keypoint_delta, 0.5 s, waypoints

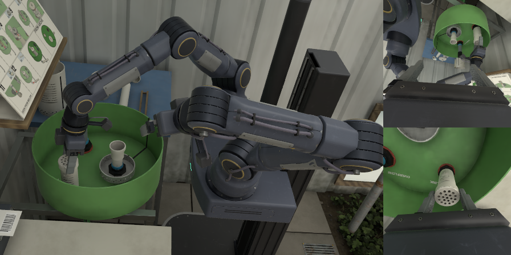R -249 833 813, -17 98 -7, 38 0 -93, 55. L 24 567 694, -26 73 63, -92 0 -39, 110. Base. Camera 1749, 8 63 77, 99 -13 0

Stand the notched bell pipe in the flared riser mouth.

R500491501490501534516501470 L500500499 B499500500
